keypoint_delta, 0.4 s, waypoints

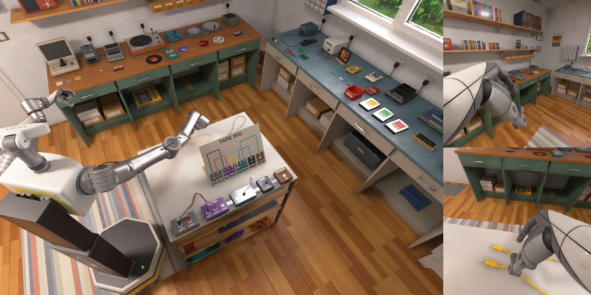R -278 1359 1153, -41 86 -30, -31 17 94, 15, tips 16 29 123, 18 72 123, 7 47 80, -11 44 71. L -933 1005 1159, 64 71 30, 3 37 -93, 14, tips 16 -29 122, 17 -73 124, 7 -47 80, -11 -44 71. Base. Camera 1408, -1 79 61, 100 2 0

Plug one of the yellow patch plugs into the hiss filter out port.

R450526483516508503516508503t500499499i500500500m500500499r500500499 L500500499t500500500i500500500m500500499r500500500 B500500500
